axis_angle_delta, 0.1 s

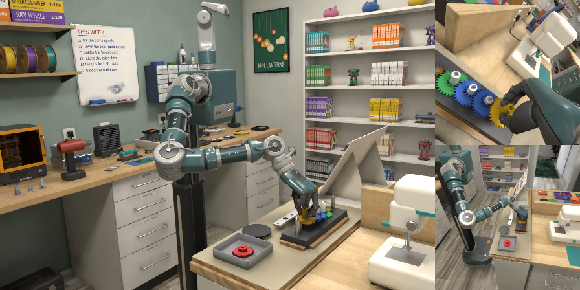R 545 -180 101, -1 0 -100, 100 -3 -1, 11, tips 16 35 124, 24 60 125, 6 61 124, -10 43 56, -22 42 51. Base. Camera 990 -1192 550, -59 78 -20, 80 60 -5

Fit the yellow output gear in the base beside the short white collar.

position: 0.1 0.0 -0.1; rotation: 0.37 -0.89 -0.26 0.1; gripper: 0.0; thumb: -0.1 0.7 -0.2; index: 0.0 -0.2 0.0; middle: 0.0 -0.4 -0.1; ring: -0.1 0.0 0.0; little: 0.1 0.0 0.0
base: 0.0 0.0 0.0
